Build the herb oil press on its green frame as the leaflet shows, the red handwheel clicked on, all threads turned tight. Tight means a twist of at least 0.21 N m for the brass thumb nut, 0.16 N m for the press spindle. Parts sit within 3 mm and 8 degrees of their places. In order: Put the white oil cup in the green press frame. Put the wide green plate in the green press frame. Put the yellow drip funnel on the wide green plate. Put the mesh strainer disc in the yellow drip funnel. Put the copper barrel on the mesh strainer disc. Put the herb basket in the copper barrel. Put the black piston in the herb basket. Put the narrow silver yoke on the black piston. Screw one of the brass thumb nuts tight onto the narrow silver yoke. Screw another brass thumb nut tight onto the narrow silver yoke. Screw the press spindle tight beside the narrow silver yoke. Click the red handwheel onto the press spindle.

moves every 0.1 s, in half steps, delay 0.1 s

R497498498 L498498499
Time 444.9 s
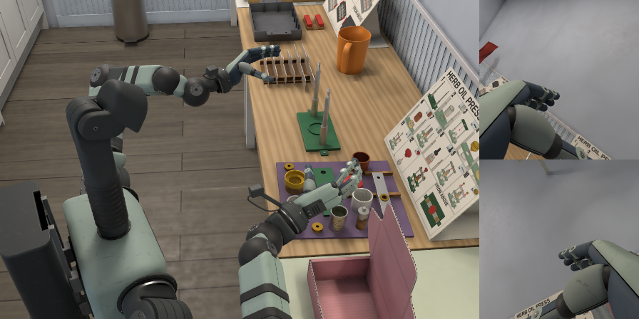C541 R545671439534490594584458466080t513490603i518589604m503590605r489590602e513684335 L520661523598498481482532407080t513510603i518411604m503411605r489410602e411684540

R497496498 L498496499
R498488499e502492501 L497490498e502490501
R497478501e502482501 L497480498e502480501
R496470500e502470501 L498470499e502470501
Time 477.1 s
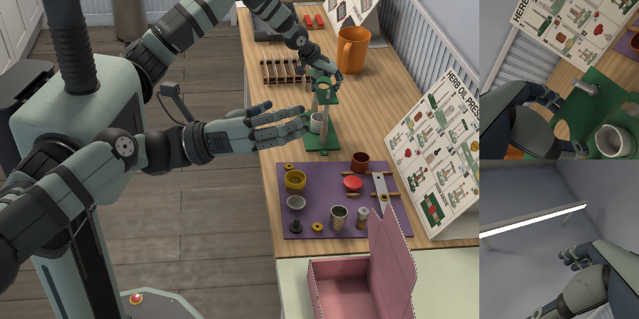C541 R516609400587490549541458419080t513490603i518589604m503590605r489590602e423621342 L562712576500599511400501492052t513494605i520429605m505429605r492464547e497616541

L498532499
L498546499
L498554499
L498558499
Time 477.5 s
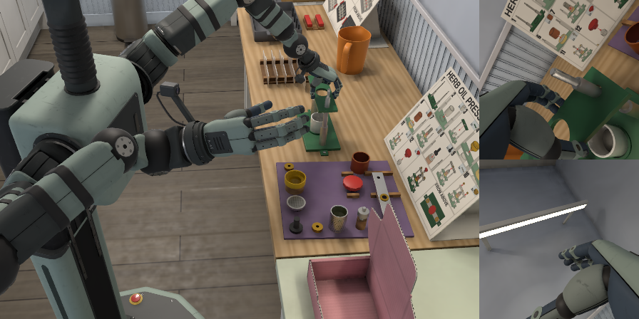C541 R516609400587490549541458419080t513490603i518589604m503590605r489590602e423622342 L563722576500599511400501492052t513494605i520429605m505429605r492464547e500622543

L497556498
L497544498
L497532498
L499518497
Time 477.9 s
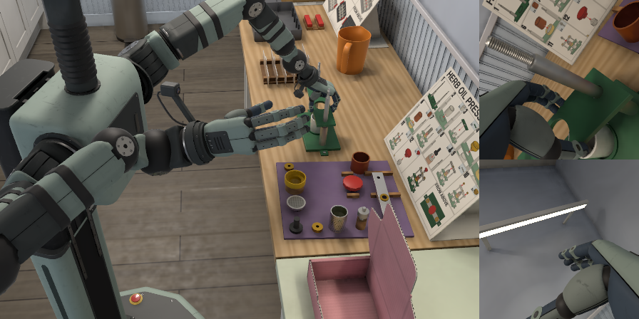C541 R516609400587490549541458419080t513490603i518589604m503590605r489590602e423621342 L562733576500599511400501492052t513494605i520429605m505429605r492464547e503630544

L498510499
L497506498
L497506498
hold
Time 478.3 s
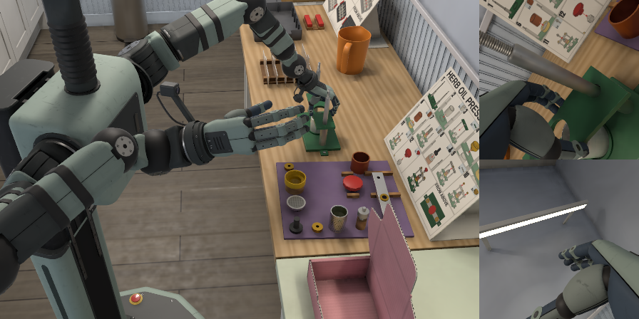C541 R516609400587490549541458419080t513490603i518589604m503590605r489590602e423621342 L562735576500599511400501492052t513494605i520429605m505429605r492464547e504632545

hold
L498500499t501474496i499513499m499513497
Lt500491500i500504500m500504499
Lt500501500i500499500m500499500
hold
Li500499500m500499500
Lt501500500i500499500m500499500
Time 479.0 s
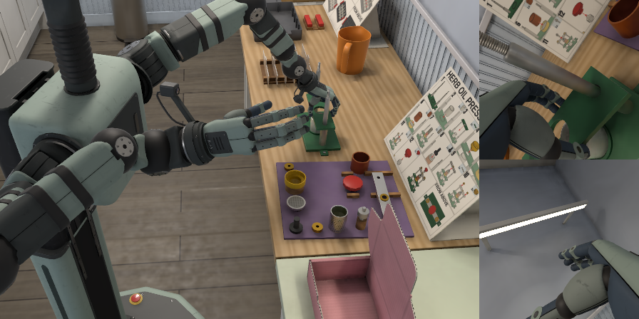C541 R516609400587490549541458419080t513490603i518589604m503590605r489590602e423622342 L563736576500599511400501492057t513497604i520427605m505427605r492464547e504633545

Lt500502500i500497500m500497500
Lt500506500i500494500m500494500r500501502
Lt500508500i500491500m500492500r500501504
Lt500505500i500494500m500494500r500501506
Lt500501500i500498500m500497500r500501505
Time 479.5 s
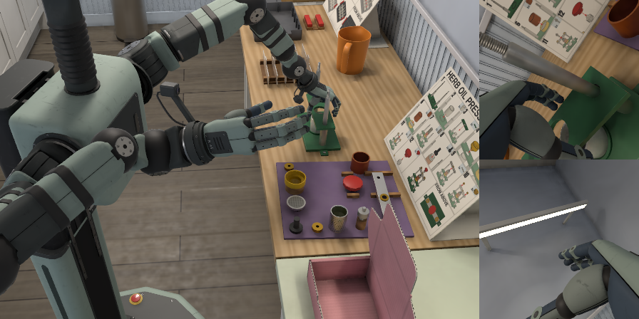C541 R516609400587490549541458419080t513490603i518589604m503590605r489590602e423622342 L563736576500599511400501492072t513504604i520419606m505420605r492466550e504633545

Lr500501504
Lr500500503
Lr500500502
Lt500499500
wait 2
L497480498
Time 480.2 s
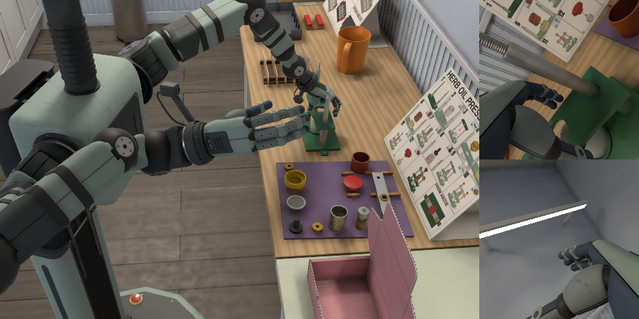C541 R516609400587490549541458419080t513490603i518589604m503590605r489590602e423621342 L563736576500599511400501492070t513502605i520420606m505419605r492466555e504633545

L492464495
L474464489491502499500
L453474485481504500500
L436486479473504502500
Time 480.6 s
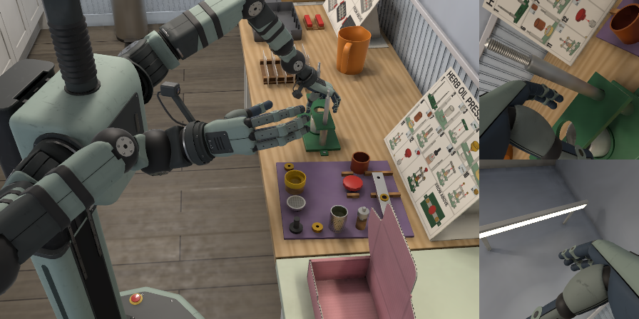C541 R516609400587490549541458419080t513490603i518589604m503590605r489590602e423622342 L559730574501600507400501492070t513502605i520420606m505419605r492466555e500626547

L429496470467506500500t499501500i500499500
L436500455465506499500
L447502441464508501500t500502500i500498500m500499500
L461504431466508502500t500501500
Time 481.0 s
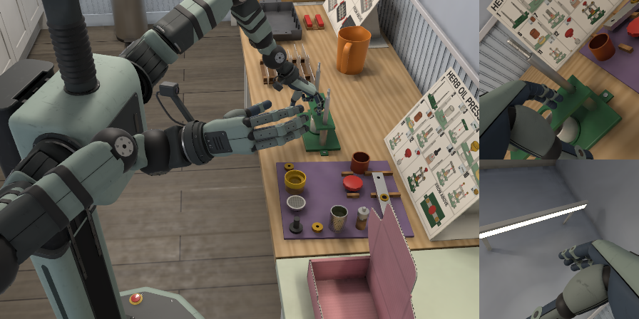C541 R516608401587490549541458419080t513490603i518589604m503590605r489590602e423622342 L545729566500599483400499496071t513503605i520419605m505419605r492466555e493624555

L471506425466506502500
L480508422465506499500
L489508420465508499500
L492510422464508501500
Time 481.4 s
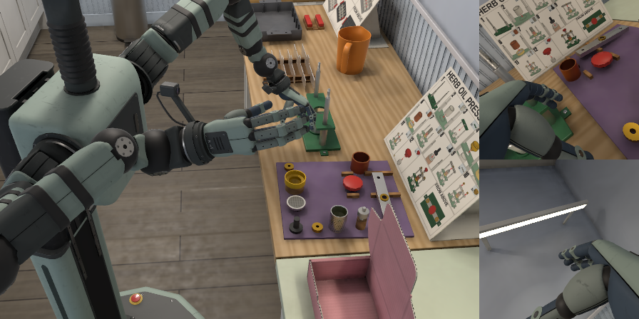C541 R516609400587490549541458419080t513490603i518589604m503590605r489590602e423622342 L540731548498591458400499502073t513504605i520417605m505418605r492466555e491628559

L493512420464508501500
L495514421467506500500
L493514427469506500500
L492516445478504501500
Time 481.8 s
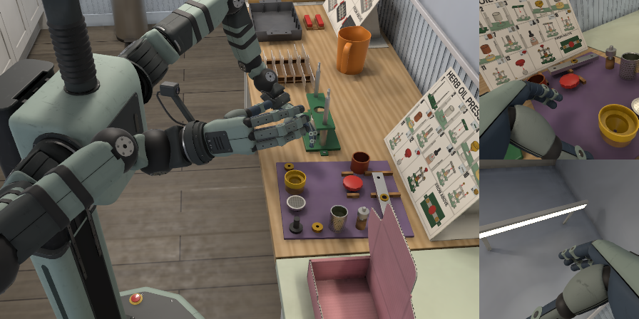C541 R516609400587490549541458419080t513490603i518589604m503590605r489590602e423622342 L539733531495577437400499507073t513504605i520417605m505418605r492466555e491638564

L493516465
L497510482
L497502493498500499500
hold
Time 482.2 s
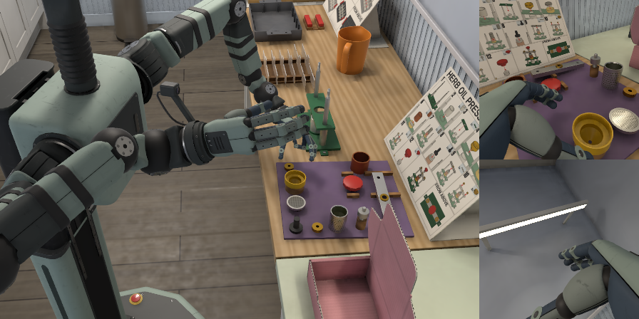C541 R516609400587490549541458419080t513490603i518589604m503590605r489590602e423621342 L539736524494573432400499509073t513504605i520417605m505418605r492466555e492642564

L498498499500500500500
L498500496
L497512486
L496526476
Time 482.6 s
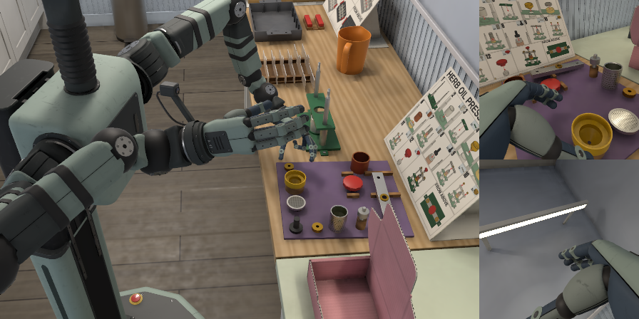C541 R516609400587490549541458419080t513490603i518589604m503590605r489590602e423622342 L538737523494572431400500509073t513504605i520417605m505418605r492466555e492643564

L496532469
L495532466
L495530471
L494524475
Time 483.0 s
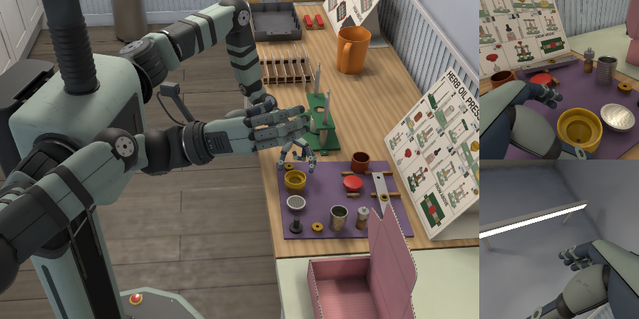C541 R516609400587490549541458419080t513490603i518589604m503590605r489590602e423622342 L538744517493572431400499509073t513504605i520417605m505418605r492466555e495649561

L495512485
hold
L498498499
Lt500498500i500501500m500501500
Lt500495500i500504500m500505500
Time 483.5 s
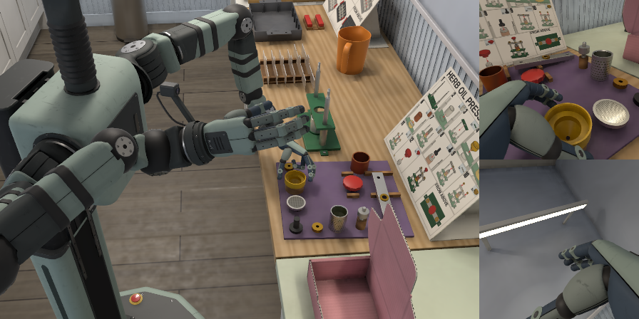C541 R516609400587490549541458419080t513490603i518589604m503590605r489590602e423621342 L538747514494572431400500509072t513503605i520418605m505418605r492466555e496651561

Li500504500
Lt500496500i500504500m500505500
Lt500496500i500504500m500505500
Lt500496500i500504500m500505500
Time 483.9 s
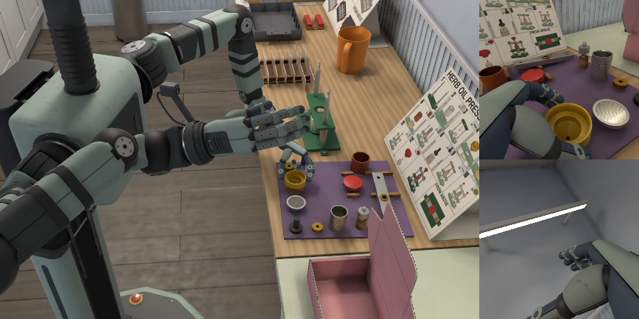C541 R516609400587490549541458419080t513490603i518589604m503590605r489590602e423622342 L538747514494572431400499509061t513498605i520423606m505424605r492466555e496651561

Lt500496500i500504500m500505500
Lt500496500i500504500m500505500
Lt500501500i500504500m500500499
Li500504500m500499500
Lt500499500i500499500m500501500
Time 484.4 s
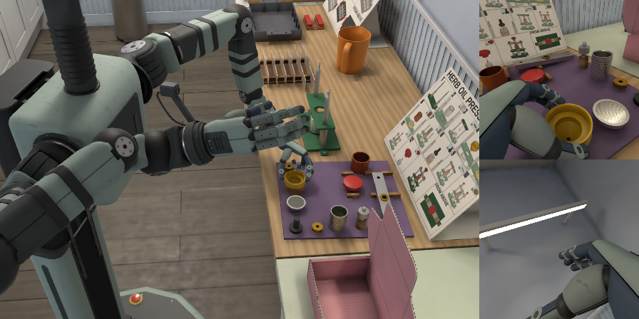C541 R516609400587490549541458419080t513490603i518589604m503590605r489590602e423622342 L538747514494572431400500509057t513497605i520428605m505427605r492466555e496651561

Lt500490500i499502500m500505500r500500499
Lt501482499i499506500m500509499r500500497
Lt501478498i499510499m500511498
Li499510499
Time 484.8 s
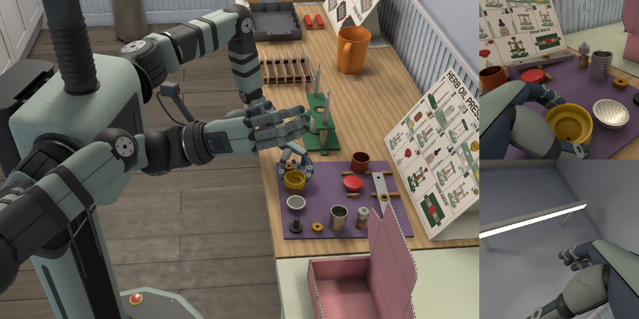C541 R516609400587490549541458419080t513490603i518589604m503590605r489590602e423622342 L538747514494572431400500509054t513494605i520428606m505427605r492466553e496651561

Lt501479498i499512499m500512498r500500498
Lr500500498
Lr500500498
Li500510499r500500498
L498496499
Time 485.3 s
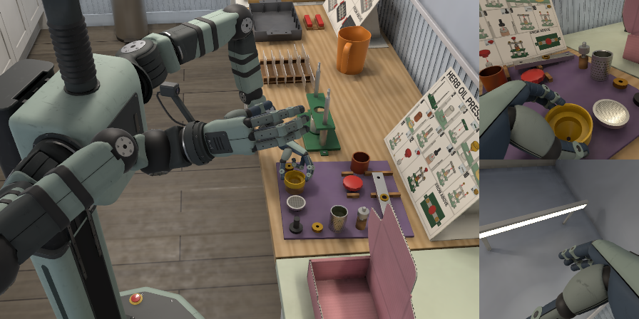C541 R516609400587490549541458419080t513490603i518589604m503590605r489590602e423622342 L538747514494572431400500509053t513494605i520429605m505428605r492466550e496651561

L498480499r500499498
L498464503
L500456514500492500500
L503456530500482500500r500499499
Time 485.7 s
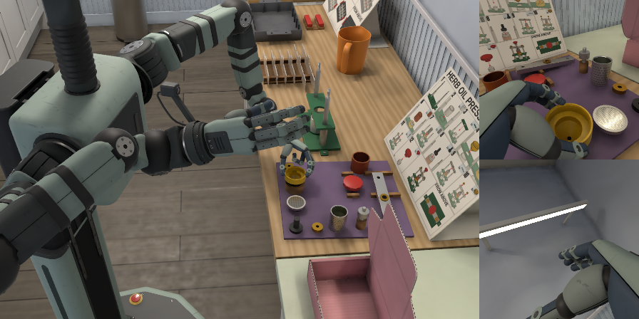C541 R516609400587490549541458419080t513490603i518589604m503590605r489590602e423622342 L538741516495573431400499506053t513494605i520429605m505428605r492465548e494645562

L505462553500468500500
L507470575500456500500
L508474585500450500500
L508476585500446500500
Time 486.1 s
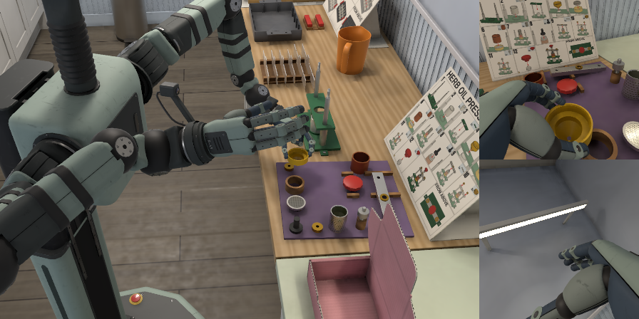C541 R516609400587490549541458419080t513490603i518589604m503590605r489590602e423622342 L540734530516573433403499477053t513494605i520429605m505428605r492464548e487638567

L511478585500446500500
L513478586500446500500
L515478585501446498500
L518478584501446498500
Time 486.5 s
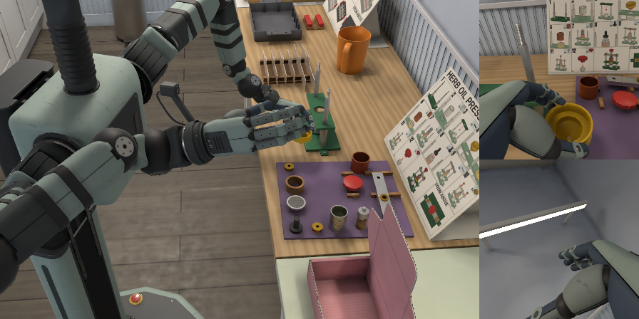C541 R516609400587490549541458419080t513490603i518589604m503590605r489590602e423622342 L544729550541573445420500440053t513494605i520429605m505428605r492464548e483632568

L524478583500446500500
L527478581500446500500
L532480577500446500500
L539482574502448501500
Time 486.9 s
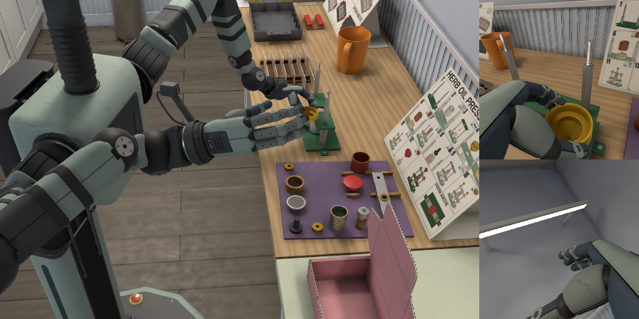C541 R516609400587490549541458419080t513490603i518589604m503590605r489590602e423622342 L551725568560572465450499413053t513494605i520429605m505428605r492464548e483627566

L544482565502450501500e503508502
L545486556502454501500
L529500537500468500500
L513514517500484500500
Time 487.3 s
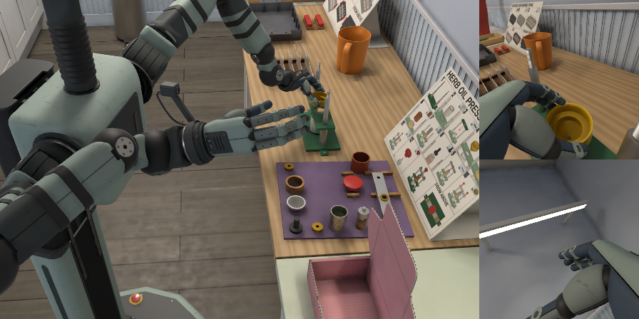C541 R516609400587490549541458419080t513490603i518589604m503590605r489590602e423621342 L560723581567573486479500402053t513494605i520429605m505428605r492464548e485630566

L504510505
L499502502
hold
hold
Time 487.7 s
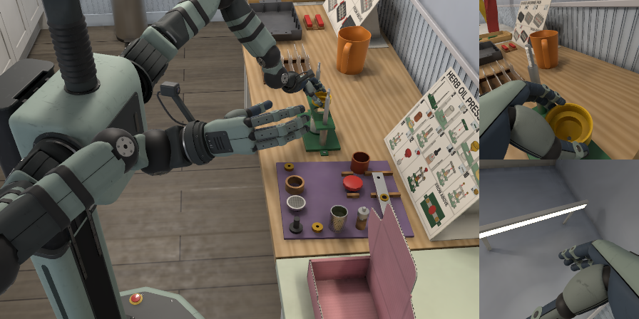C541 R516609400587490549541458419080t513490603i518589604m503590605r489590602e423621342 L561725582567573487481500402053t513494605i520429605m505428605r492464548e485632567

hold
L497502498502500504500
L497504498503498507500
L498504499
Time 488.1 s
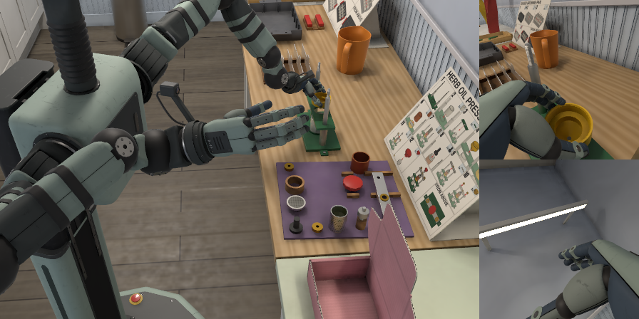C541 R516609400587490549541458419080t513490603i518589604m503590605r489590602e423621342 L561726582566575489482501402053t513494605i520429605m505428605r492464548e486633566

L499504497499500502500
L497506498
L496506500
L497508501
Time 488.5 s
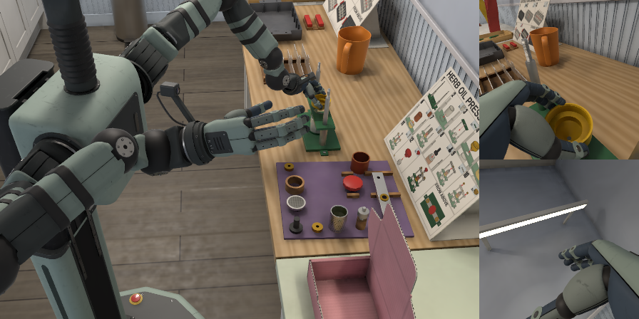C541 R516609400587490549541458419080t513490603i518589604m503590605r489590602e423621342 L561727582565575488482500402053t513494605i520429605m505428605r492464548e487634566

L498508499
L498508499
L498508499
L498508499
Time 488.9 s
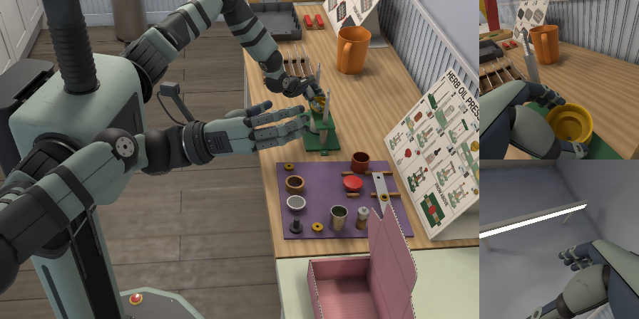C541 R516609400587490549541458419080t513490603i518589604m503590605r489590602e423621342 L561730582565575488482500402053t513494605i520429605m505428605r492464548e488635566

L498508499
L498508499
L496508500
L497504498
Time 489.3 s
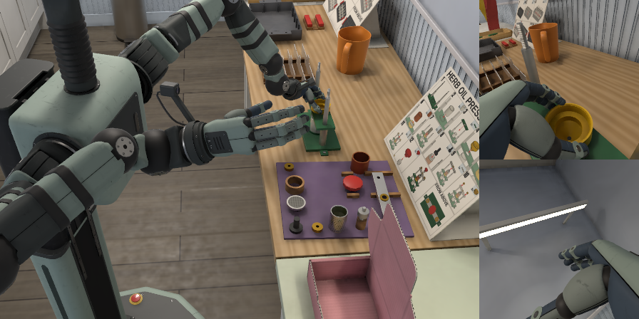C541 R516609400587490549541458419080t513490603i518589604m503590605r489590602e423621342 L561732582565575488482500402053t513494605i520429605m505428605r492464548e488637566

L498500499
hold
hold
Lt501484499i499508500m500508499r500499499
Lt500494500i500503500m500503500r500500499
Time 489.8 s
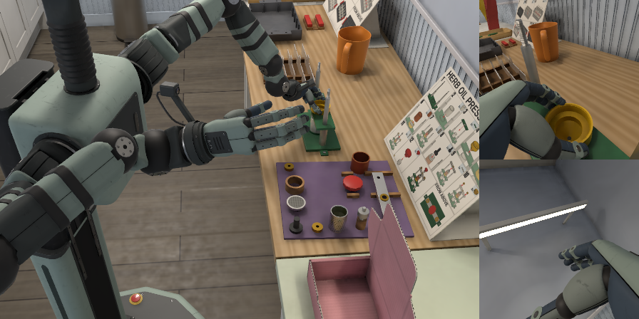C541 R516609400587490549541458419080t513490603i518589604m503590605r489590602e423621342 L561732582565575488482500402053t513495605i520429605m505428605r492464547e489638566

Lt500501500i500499500m500499500r500501500
Lr500501501
Li500499500m500499500r500500501
Lt500501500i500499500m500499500
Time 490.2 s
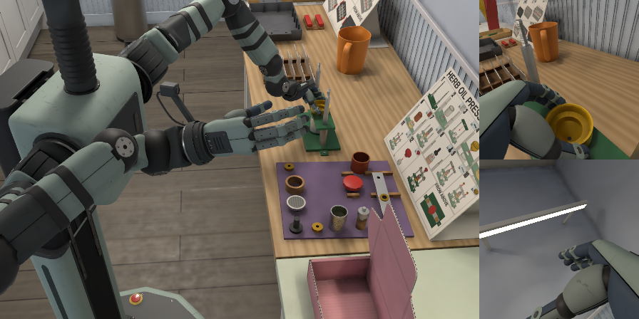C541 R516609400587490549541458419080t513490603i518589604m503590605r489590602e423621342 L561732582565575488482500402057t513497605i521428605m505427605r492465548e489638566

Lt500502500i500497500m500497500
Lt500506500i500492500m500492500r500501502
Lt500507500i500492500m500489500r500501504
Lt500504500m499490500r500501505
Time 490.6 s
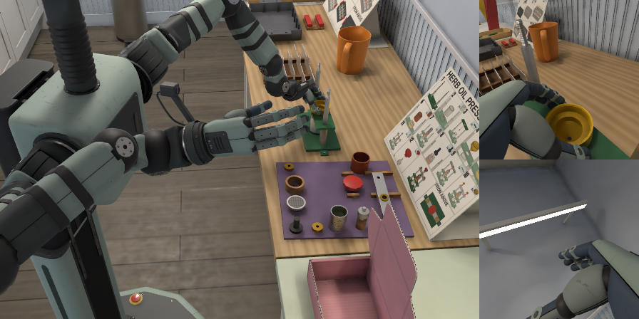C541 R516609400587490549541458419080t513490603i518589604m503590605r489590602e423621342 L561732582565575488482500402069t513502605i521421605m506420605r492465550e489638566

Li499498500m499493499r500501505
Lm500499500
Lm500501500r500500502
Lm500503500r500500501
Lm500503500r500500501
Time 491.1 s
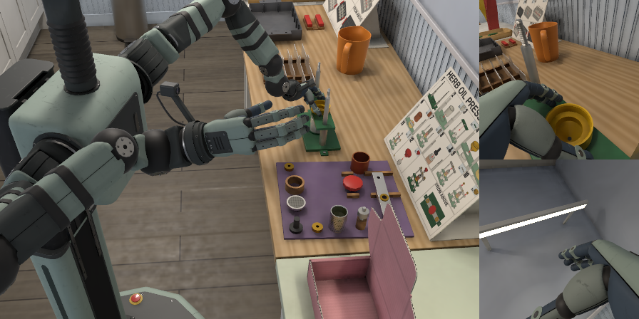C541 R516609400587490549541458419080t513490603i518589604m503590605r489590602e423621342 L561732582565575488482500402072t513503605i520419605m505417605r492466555e489638566

Lm500503500
hold
L496496500
L486484500
L473470497502502501500
L467462477504506505500
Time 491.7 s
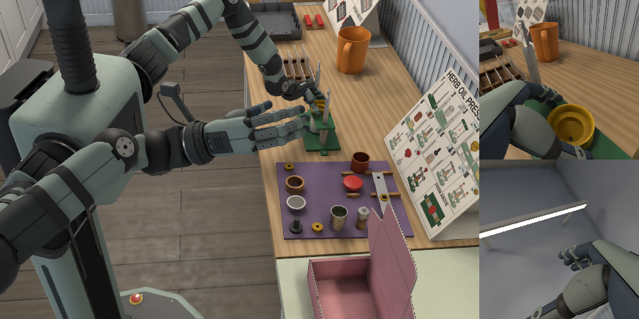C541 R516609400587490549541458419080t513490603i518589604m503590605r489590602e423621342 L559731582565575488482500402072t513503605i520419605m505418605r492466555e486634566

L468462454508512510500
L470474427511520516500
L474486406513524520500t500499500i500502500m500502500
L476496395514526523500t500498500
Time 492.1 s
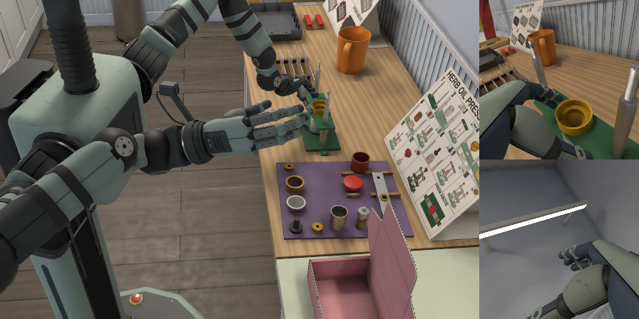C541 R516608400587490549541458419080t513490603i518589604m503590605r489590602e423621342 L553724570556582486471504405072t513503605i520419605m505418605r492466555e487625561

L476502395514526523500t500492501i500504501m500504500r500500499
L477506394514526523500t500498500i500502500r500500501
L478508392514526523500t500497500i500502500r499500500
L478510392513526520500t500491500i500505500m500505500r500500499
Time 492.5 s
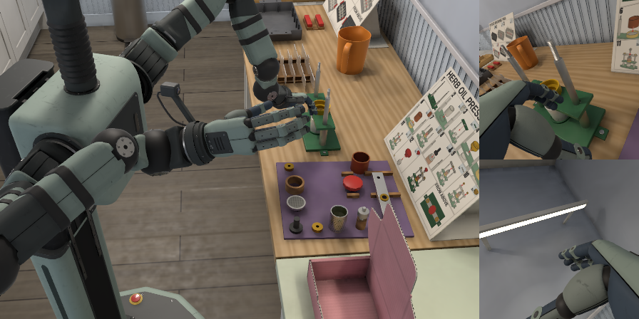C541 R516609400587490549541458419080t513490603i518589604m503590605r489590602e423621342 L548726547539591486451507413063t513498605i520422606m505422605r492466555e498622547

L479512390513526520500t500501500i500499500m500501500r500500499
L479516390514526523500i500499500m500499501r501500500
L478516392514526523500t500505499m500497500r500500501
L480516393514526523500e525512403
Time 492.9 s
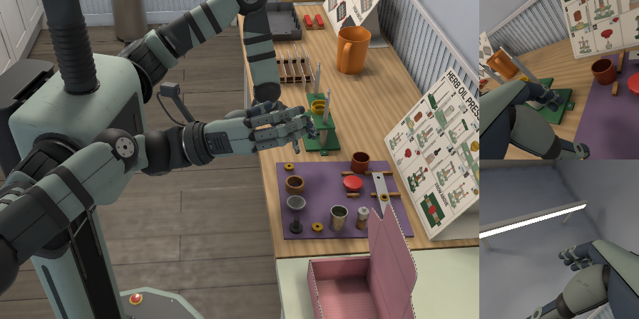C541 R516609400587490549541458419080t513490603i518589604m503590605r489590602e423621342 L543729523521597490434507425062t513498605i520423606m505423606r492466555e507622525

L480518393514524523500e518514407
L480518400513524520500
L482516411510522518500
L487522438506516513500
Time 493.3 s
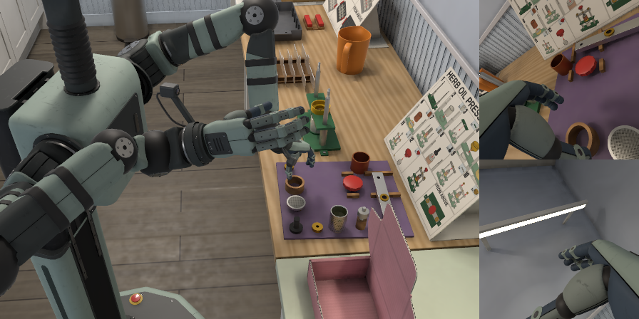C541 R516609400587490549541458419080t513490603i518589604m503590605r489590602e423621342 L538733501504600498421502439064t513499604i520422606m505422605r491466556e509625506

L492526467505508508500
L497516489
hold
L498500503
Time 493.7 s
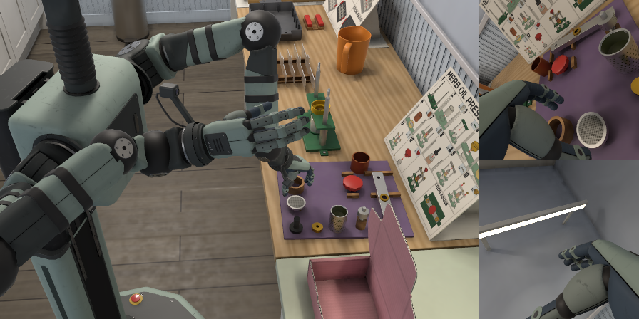C541 R516609400587490549541458419080t513490603i518589604m503590605r489590602e423621342 L537737494499600501418500443064t513499604i520422606m505422605r491466556e510628501

hold
hold
hold
hold
L500500504
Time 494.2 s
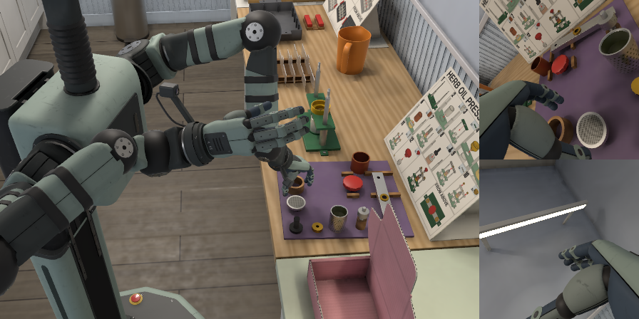C541 R516609400587490549541458419080t513490603i518589604m503590605r489590602e423621342 L537737494499600501418500443064t513499604i520422606m505422605r491466556e510628501

hold
hold
hold
L499516502498502499500
L499536502
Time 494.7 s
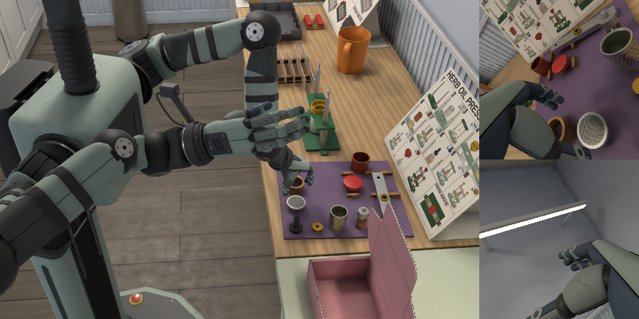C541 R516609400587490549541458419080t513490603i518589604m503590605r489590602e423621342 L537738495499600501418500443064t513499604i520422606m505422605r491466556e511629501

L499546502
L500544500
L500540500
L499534502
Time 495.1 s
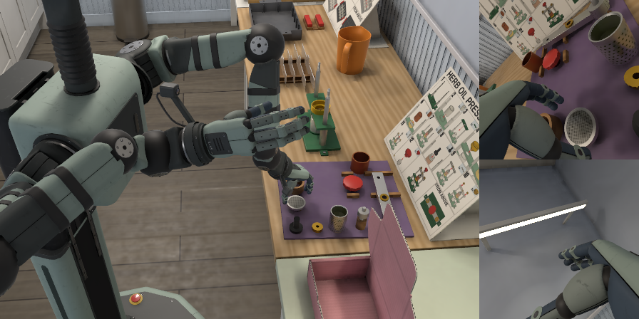C541 R516609400587490549541458419080t513490603i518589604m503590605r489590602e423621342 L537747495499600500417500444064t513499604i520422606m505422605r491466556e513637499

L499520502
hold
hold
Lt500497500i500501500m500502500
